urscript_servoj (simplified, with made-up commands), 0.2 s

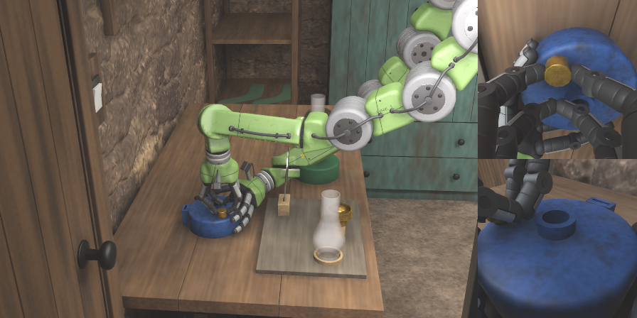R joints -5 16 7 35 121 -50 -21, 634 17 30, 67 71 -21, 73 -69 0, 126, tips 19 -75 145, 18 74 146, -18 73 147, -18 -74 146. L joints -10 29 20 43 155 109 -21, 613 53 75, 0 -19 -98, 100 6 -1, 18, tips 19 17 146, 18 -17 146, -18 -5 145, -18 4 146. Torso joints 813. Base. Camera 381 1345 825, 13 -89 -43, -99 -13 -3
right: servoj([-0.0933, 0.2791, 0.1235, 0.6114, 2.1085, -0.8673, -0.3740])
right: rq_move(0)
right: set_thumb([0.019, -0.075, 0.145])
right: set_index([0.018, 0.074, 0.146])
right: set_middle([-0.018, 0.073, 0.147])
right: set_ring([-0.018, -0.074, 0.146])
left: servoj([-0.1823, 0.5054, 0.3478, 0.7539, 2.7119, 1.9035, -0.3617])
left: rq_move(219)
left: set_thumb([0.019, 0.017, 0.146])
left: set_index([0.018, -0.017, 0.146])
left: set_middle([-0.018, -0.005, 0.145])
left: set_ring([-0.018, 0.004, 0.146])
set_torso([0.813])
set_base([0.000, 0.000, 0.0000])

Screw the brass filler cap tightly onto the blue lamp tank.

right: servoj([-0.0917, 0.2799, 0.1197, 0.6106, 2.1140, -0.8725, -0.3792])
right: rq_move(14)
right: set_thumb([0.018, -0.054, 0.150])
right: set_index([0.018, 0.034, 0.153])
right: set_middle([-0.017, 0.035, 0.153])
right: set_ring([-0.018, -0.031, 0.152])
left: servoj([-0.1860, 0.5950, 0.3381, 0.6084, 2.6803, 1.9533, -0.9280])
left: rq_move(249)
left: set_thumb([0.019, -0.005, 0.135])
left: set_index([0.018, 0.016, 0.129])
left: set_middle([-0.018, 0.023, 0.127])
left: set_ring([-0.018, -0.024, 0.126])
